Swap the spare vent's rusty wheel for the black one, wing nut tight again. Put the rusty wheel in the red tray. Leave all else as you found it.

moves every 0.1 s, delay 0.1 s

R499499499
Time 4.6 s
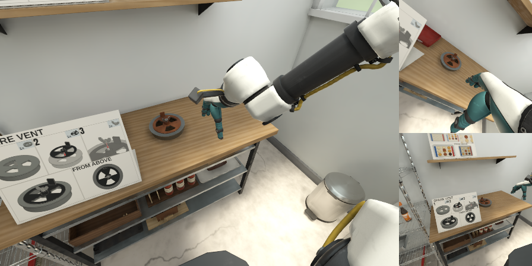C544 R507591354500600500465500594096t515488623i521606624m504606625r487607622l472604602e566492293

Rm500498500
Ri498500500m500481499r500489501l500498501
Ri496500500m500456485r500458494l502476507
Ri495500500m502445462r502437467l506446496
Rm502459456r503449447l507439468
Ri498500500m502482469r502477457l505461455
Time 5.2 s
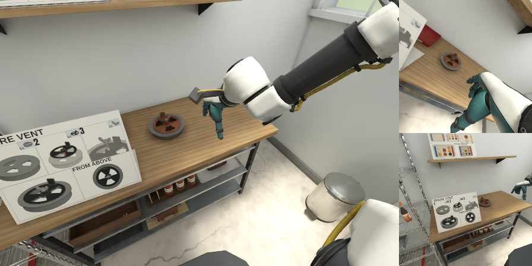C544 R507592354500600500465500594073t515488623i516605624m505548591r489543590l477550597e566492293

Rl501489465
Rm500499494r500500496l500500486
Rm500500496r500500498l501500496
R499498499r500500498l501500498
R500497500501500500500r500500498l501500498
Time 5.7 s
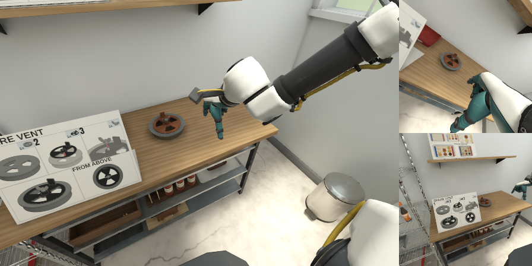C544 R507591354500600500465500594071t515488623i515605624m506543575r490539569l479538562e566492293

R502496502m500500499r500500498
R504495505502500500500r500500498l500500499
R507493508503501501500
R509491510504501501500r500501499l500501499
R512490512504501501500r500501499
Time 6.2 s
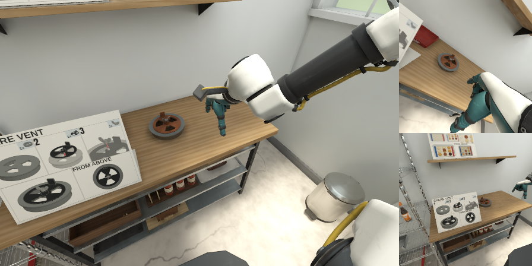C544 R510589358498600504466496594071t515488623i515605624m506543574r490539567l479538560e572495292

R515490513504501500500
R517490514505501500500
R520490514505502501500
R523491515505502501500
R525492515505502500500
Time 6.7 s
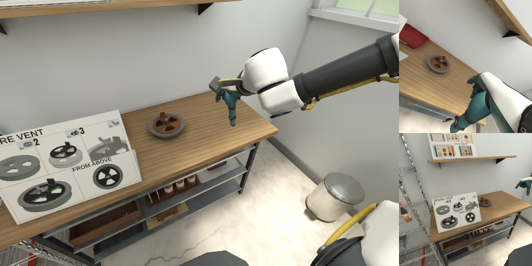C544 R520585366497599512468488594071t515488623i515605624m506543574r490540566l479539560e586504290

R527494515504503499500
R528496514504503500500
R529500512503503500500
R530504511
R530507509501502499500
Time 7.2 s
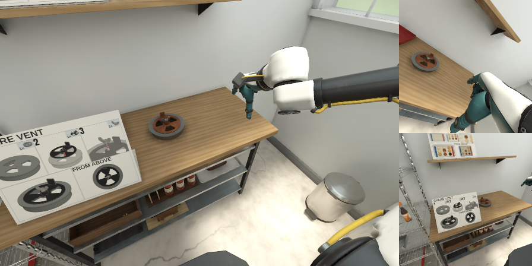C544 R535584373498598518472483594071t515488623i515605624m506543574r490540566l479539560e600522287

R528511507500502499500
R526515505499502499500
R522519503497500499500
R519522502496499500500
R515524500496498500500
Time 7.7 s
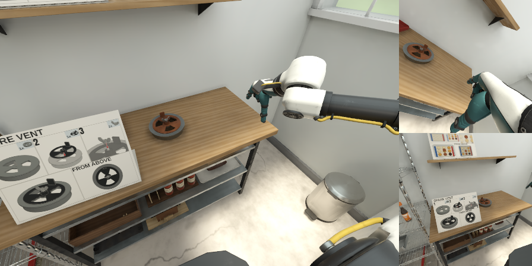C544 R548593376498599514473486595071t515488623i515605624m506543574r490540566l479539560e609546284

R511527498496497501500
R506529496495496501500
R500529495494495502500e495544499
R497528495494494501500e492541497
R492528494495493502500
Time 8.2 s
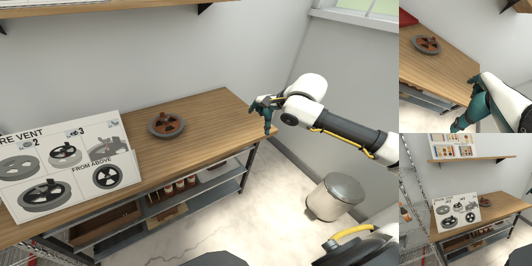C544 R551608373495600505466494594071t515488623i515606624m506543574r490540566l479539560e608573282

R490527493495492502500
R487525493495492502500
R485523493495492503500
R483521493496492503500
R483518493497492503500
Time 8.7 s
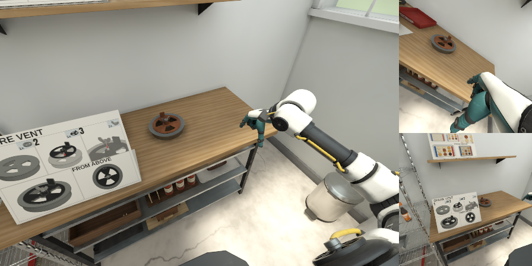C544 R545621370490599496453499588071t515488623i515605624m506543574r490540566l479539560e600592282

R483515493498492503500
R485512494498493502500
R486510494498494502500
R488507495498495502500
R491505496499496502500
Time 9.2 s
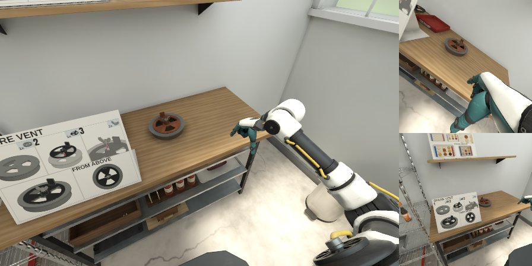C544 R538628367487599490443500582071t515488623i515606624m506543574r490540566l479539560e593602283

R494503498
R496501499
R498499499
hold
hold
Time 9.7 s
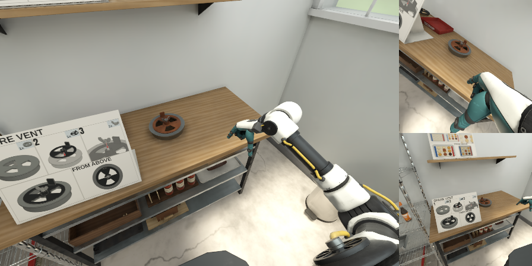C544 R536629366486598490442500581071t515488623i515605624m506543574r490540566l479539560e592604283

hold
hold
R498497499
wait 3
R499496499
R499489499e501490500
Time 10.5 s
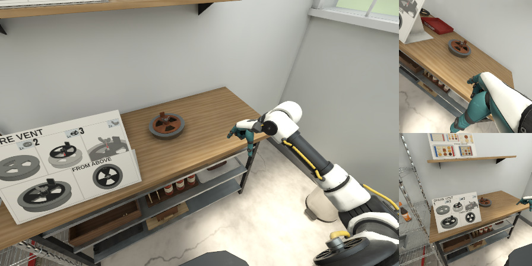C544 R536629366486598490442500581071t515488623i515606624m506543574r490540566l479539560e592603283

R499480499e500482500
R499472500e499475500
R499473499e499475500
R499475499e499476500
R499481499e498480498
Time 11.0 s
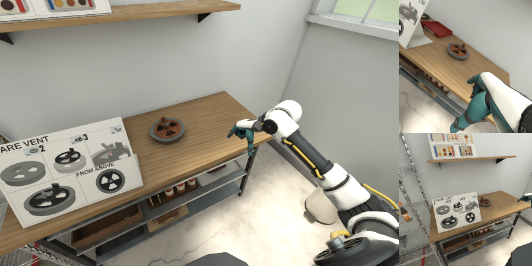C544 R536627367486598490442500581071t515488623i515606624m506543574r490540566l479539560e591602284

R499490500e498488498
hold
hold
hold
hold
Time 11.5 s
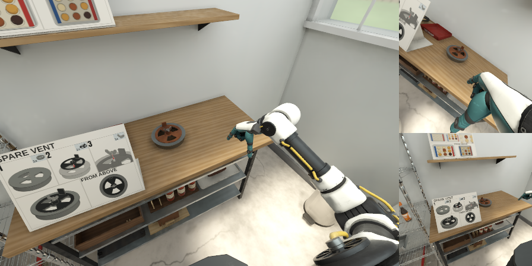C543 R536630368486598490442500581071t515488623i515605624m506543574r490540566l479539560e590605284

hold
B501499502
B503496510
B507491522
B511485536
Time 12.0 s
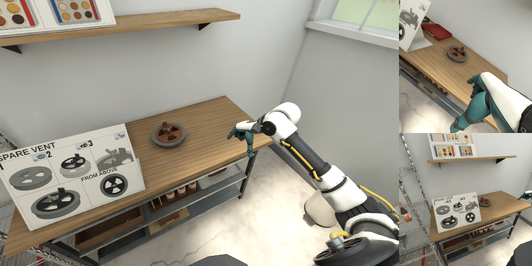C543 R536629368486599490442500581071t515488623i515605624m506543574r490540566l479539560e591605287

B515480548
B518476558
B521474566
B523471573
B525470576
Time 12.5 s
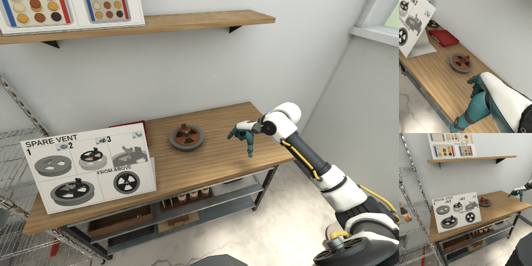C543 R536629368486598490442500581071t515488623i515605624m506543574r490540566l479539560e589605289

B525470576
B524470575
B522472570
B521475564
B518478555
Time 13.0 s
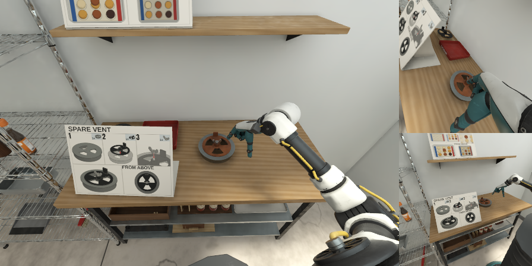C544 R535629367486598490442500581071t515488623i515606624m506543574r490540566l479539560e589605287

B513483544
B509488531
B505493517
hold
hold
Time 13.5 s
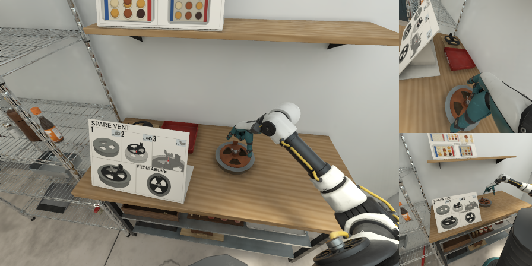C544 R535629367486598490442500581071t515488623i515606624m506543574r490540566l479539560e590605283

hold
hold
hold
hold
hold
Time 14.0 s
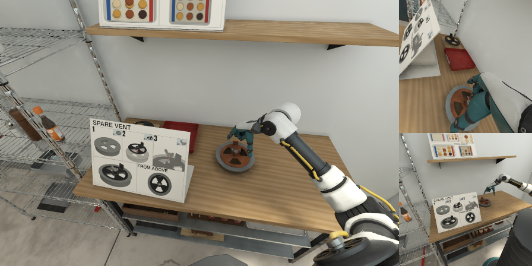C543 R536629368486598490442500581071t515488623i515606624m506543574r490540566l479539560e590605284

hold
hold
R500506513500498500500t500510501i500490501
R502514526500496500500t500512501i500489501
R501520534500494500500t500514501i500486501
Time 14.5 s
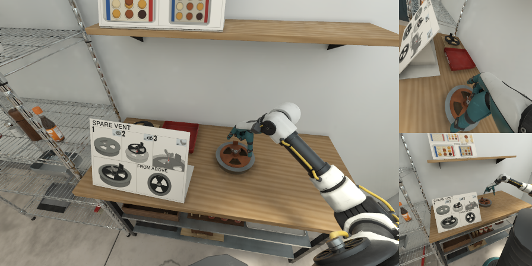C543 R536631371486598490440500580062t515493624i515599625m506543574r490540566l479539560e584609288

R501520533500494499500t500512500i500487500
R500522528500494499500t500513500i500487500
R500523520501495500500t500513500i500488500
R501524513501497500500t500512500i500488500
R501520508501498499500t500510500i500488500
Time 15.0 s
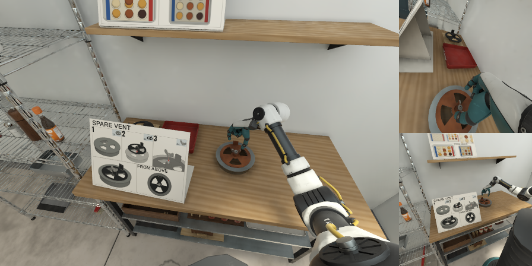C544 R537643385487598488433500574032t515513624i515579625m506543574r490540566l479539560e569612297

R500511503t500509500i500490500
R499503500t500509500i500496500
Rt500503500i499497500
Rt500503500
Rt500504499i500493499r500500499l500500499
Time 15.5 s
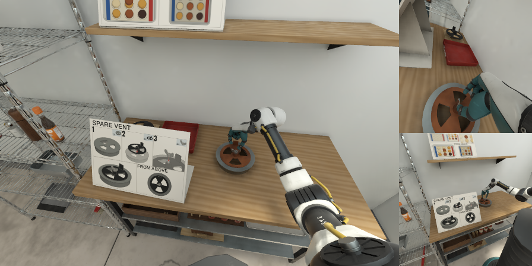C544 R537648387488599488432500573016t515525625i515569625m506543574r490540566l479539560e567613297

Rt500501500i500499500l500500499
Rt500506499i501494499m500500499
Rt500499500i500502500m500501500l500500501
Rt500499500
Rm500500501r500500501
hold
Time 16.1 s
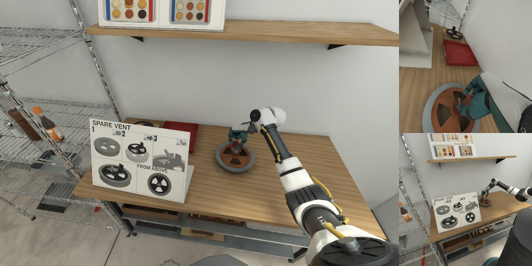C544 R537648387488599488432500573013t515527624i515567625m506543574r490540566l478539560e567613297

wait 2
R504503499
R508510500
R508515499
R504516499
R501515499
